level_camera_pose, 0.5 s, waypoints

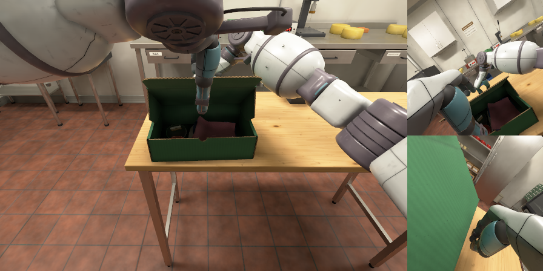R 12 350 651, 0 100 0, -100 0 0, 0, tips 21 50 153, 30 65 155, 6 64 154. L -2 165 393, 1 94 33, 0 33 -94, 93, tips 21 -1 153, 30 -115 155, 6 -115 154. Base. Head 0 37. Camera 413, 0 61 80, 100 0 0
R503588413500600500400500500000t500500500i500500500m500500500 L499541348501594533500533406093t500500500i500500500m500500500 B500500500 E500500

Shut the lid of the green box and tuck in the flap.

R503587410t501502500i500498499 L499531356500597525500525403093
